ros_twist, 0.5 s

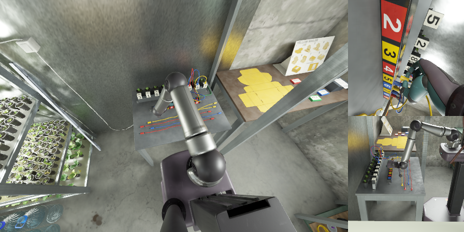R 629 -28 64, 9 -92 -38, 99 10 -1, 1, tips 19 35 106, 18 57 108, 7 46 62, -10 44 55, -23 42 50. Base. Head -12 58. Camera 10 139 853, 52 -11 -85, -21 -98 0

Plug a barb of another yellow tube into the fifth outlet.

twist: {linear: {x: -0.002, y: 0.001, z: -0.019}, angular: {x: 0.01, y: 0.01, z: 0.00}}
gripper: {position: 0.000}
thumb: {thumb_x: 0.000, thumb_y: 0.010, thumb_z: -0.009}
index: {index_x: 0.002, index_y: -0.009, index_z: -0.007}
middle: {middle_x: 0.000, middle_y: -0.002, middle_z: 0.004}
ring: {ring_x: 0.000, ring_y: -0.002, ring_z: 0.000}
little: {little_x: 0.000, little_y: -0.001, little_z: 0.004}
cmd_vel: {linear: {x: 0.000, y: 0.000}, angular: {z: 0.000}}
head: {pan: 0.00, tilt: 0.00}
